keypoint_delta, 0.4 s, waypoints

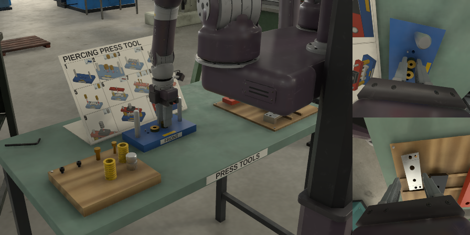R 358 555 1315, -1 100 0, -69 -1 72, 58. L -50 575 1225, 0 100 1, 65 0 -76, 23. Base. Camera 594, -1 42 91, 100 2 0

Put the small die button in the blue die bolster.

R500500501500501500500501500 L500516500485499517515499481 B500500500
